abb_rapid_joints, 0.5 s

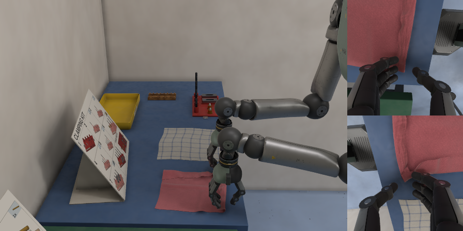R joints 8 -2 -16 92 4 -99 13, 499 -115 880, 2 2 -100, 100 0 2, 31, tips 0 -25 145, 23 22 147, 0 23 146, -23 23 147. L joints 7 -2 -16 93 5 -99 11, 497 112 881, 2 -2 -100, -100 2 -2, 30, tips 0 25 145, 23 -22 146, 0 -23 147, -23 -23 147. Torso joints 904. Base. Camera 589 1168 1699, 6 -90 -43, -100 -6 -2
T_ROB_R: MoveAbsJ [7.6,-2.2,-16.0,92.4,3.5,-98.9,12.7], vmax, fine, tool0;
T_ROB_R: g_MoveTo 30.5;
T_ROB_R: Set_thumb [0.0,-25.0,145.0];
T_ROB_R: Set_index [23.0,22.4,146.7];
T_ROB_R: Set_middle [0.0,23.2,146.3];
T_ROB_R: Set_ring [-23.0,23.0,146.8];
T_ROB_L: MoveAbsJ [7.5,-2.3,-16.5,92.8,5.1,-99.3,10.6], vmax, fine, tool0;
T_ROB_L: g_MoveTo 30.0;
T_ROB_L: Set_thumb [0.0,24.9,144.9];
T_ROB_L: Set_index [23.0,-22.5,146.3];
T_ROB_L: Set_middle [0.0,-22.8,146.9];
T_ROB_L: Set_ring [-23.0,-22.6,146.5];
Set_torso [904.4];
Set_base [0.0,0.0,0.0];

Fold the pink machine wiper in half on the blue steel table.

T_ROB_R: MoveAbsJ [10.6,-2.1,-17.8,95.1,7.0,-105.0,19.3], vmax, fine, tool0;
T_ROB_R: g_MoveTo 30.9;
T_ROB_R: Set_thumb [0.0,-26.1,144.7];
T_ROB_R: Set_index [23.0,22.8,146.8];
T_ROB_R: Set_middle [0.0,23.9,146.1];
T_ROB_R: Set_ring [-23.0,23.2,146.8];
T_ROB_L: MoveAbsJ [8.4,-1.4,-15.2,98.7,4.8,-105.5,9.6], vmax, fine, tool0;
T_ROB_L: g_MoveTo 50.1;
T_ROB_L: Set_thumb [0.0,34.3,145.0];
T_ROB_L: Set_index [23.0,-33.3,146.3];
T_ROB_L: Set_middle [0.0,-33.4,147.0];
T_ROB_L: Set_ring [-23.0,-33.5,146.6];
Set_base [0.1,-0.1,0.0];
